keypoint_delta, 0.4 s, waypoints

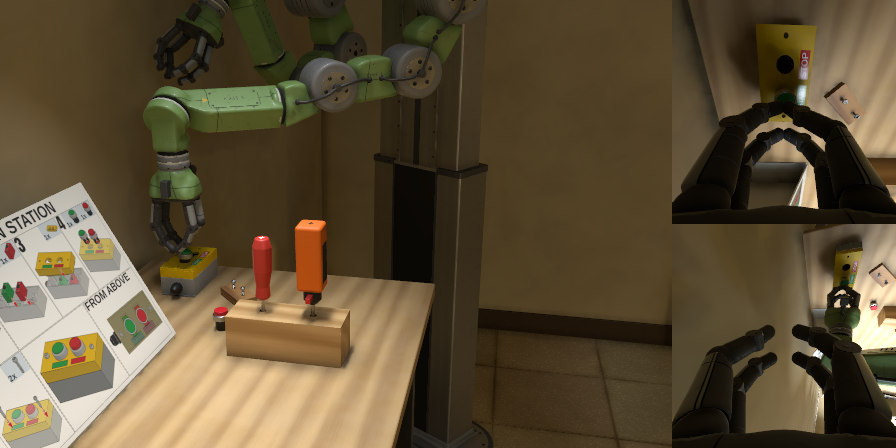R -334 174 1529, -49 77 -41, 84 29 -45, 18, tips 18 -17 147, 18 17 146, -18 17 147, -18 -17 147. L -303 478 1341, 0 100 0, 98 0 -22, 0, tips 18 5 147, 18 -7 147, -18 -6 147, -18 6 147. Base. Camera 579, 0 31 95, 100 0 0

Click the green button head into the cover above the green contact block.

R500500500504502498496499502t500500500i500500500m500500500r500500500 L503520502502501498493500500t500496498i500506498m500505497r500495497 B500500500
